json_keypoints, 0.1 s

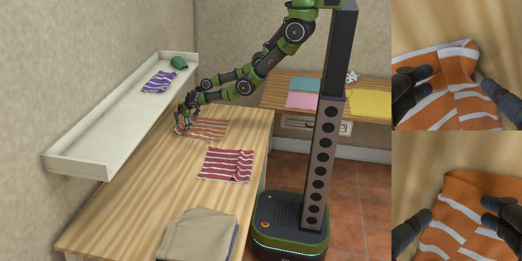R 704 -108 50, 23 0 -97, -89 -42 -21, 54, tips 0 -36 146, 12 35 146, -12 35 147. L 705 52 54, 21 -3 -98, 84 -50 20, 54, tips 0 36 146, 12 -35 146, -12 -35 146. Base. Camera 60 1904 1182, 25 -82 -51, -96 -27 -2
{"right": {"points": [677.1, -108.5, 167.4, 737.0, -93.0, 58.1, 671.4, -123.8, 42.9], "thumb": [0.0, -36.4, 145.7], "index": [11.5, 34.7, 146.4], "middle": [-11.5, 34.9, 146.7]}, "left": {"points": [679.6, 55.7, 171.1, 735.7, 33.2, 61.0, 673.5, 70.2, 46.5], "thumb": [0.0, 36.2, 145.7], "index": [11.5, -34.5, 146.5], "middle": [-11.5, -34.8, 146.3]}, "base": [0.0, 0.0, 0.000]}

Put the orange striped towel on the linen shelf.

{"right": {"points": [676.1, -109.6, 169.0, 737.3, -92.8, 60.2, 669.9, -125.3, 44.2], "thumb": [0.0, -38.2, 145.7], "index": [11.5, 36.6, 146.4], "middle": [-11.5, 36.9, 146.8]}, "left": {"points": [678.1, 56.2, 172.1, 735.8, 32.9, 62.7, 671.6, 71.1, 47.2], "thumb": [0.0, 38.0, 145.7], "index": [11.5, -36.9, 146.5], "middle": [-11.5, -36.7, 146.3]}}
